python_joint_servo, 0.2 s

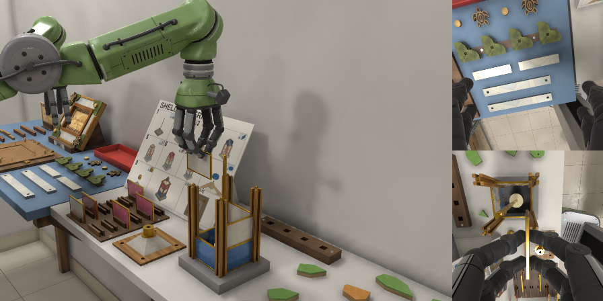R joints 7 -1 97 14 127 140 -73, 539 -251 274, 0 1 -100, -98 -21 0, 0, tips 18 -7 146, 18 8 146, -18 7 146, -18 -8 146. L joints 36 -36 87 66 73 -162 126, 359 401 224, 0 0 -100, 0 -100 0, 126, tips 18 74 147, 18 -74 147, -18 -74 147, -18 74 147. Torso joints 842. Base. Camera 158 -1080 561, 45 84 -30, 88 -47 1
right.servo_j([0.123, -0.023, 1.687, 0.237, 2.209, 2.444, -1.274])
right.gripper.move(0.000)
right.move_thumb(0.018, -0.007, 0.146)
right.move_index(0.018, 0.008, 0.146)
right.move_middle(-0.018, 0.007, 0.146)
right.move_ring(-0.018, -0.008, 0.146)
left.servo_j([0.634, -0.621, 1.526, 1.149, 1.271, -2.835, 2.207])
left.gripper.move(0.126)
left.move_thumb(0.018, 0.074, 0.147)
left.move_index(0.018, -0.074, 0.147)
left.move_middle(-0.018, -0.074, 0.147)
left.move_ring(-0.018, 0.074, 0.147)
torso.move(0.842)
base.move(0.000, 0.000, 0.000)

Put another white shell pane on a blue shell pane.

right.servo_j([0.193, 0.021, 1.687, 0.218, 2.160, 2.500, -1.388])
right.move_thumb(0.018, 0.001, 0.142)
right.move_index(0.018, -0.005, 0.140)
right.move_middle(-0.018, -0.006, 0.140)
right.move_ring(-0.018, 0.005, 0.140)
left.servo_j([0.634, -0.621, 1.525, 1.150, 1.271, -2.835, 2.207])
